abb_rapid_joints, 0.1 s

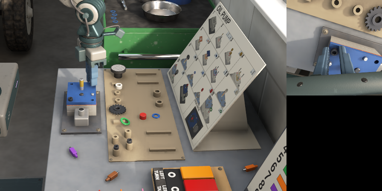R joints 15 9 -2 119 1 51 -41, 440 -119 67, 1 0 -100, 38 -93 0, 17. Torso joints 422. Base. Camera 431 -1311 766, 12 84 -53, 99 -11 5
MoveAbsJ [15.3,9.2,-2.5,119.0,1.0,51.3,-40.5], vmax, fine, tool0;
g_MoveTo 17.0;
Set_torso [421.6];
Set_base [0.0,0.0,0.0];

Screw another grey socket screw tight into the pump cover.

MoveAbsJ [18.5,9.4,0.9,118.8,0.5,51.6,-71.1], vmax, fine, tool0;
